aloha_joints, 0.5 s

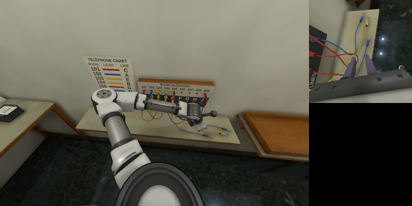R joints -45 94 98 135 -65 -55 -28, 621 -226 158, 31 -45 -84, -92 -37 -14, 26. Torso joints 660. Base. Camera 250 8 693, 70 7 -71, 10 -99 0
[-0.787, 1.645, 1.712, 2.363, -1.135, -0.968, -0.496, 0.24, 0.660, 0.000, 0.000, 0.000]

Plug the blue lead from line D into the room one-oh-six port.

[-0.589, 1.596, 1.854, 2.196, -1.169, -0.813, -0.126, 0.24, 0.654, 0.000, 0.000, 0.000]
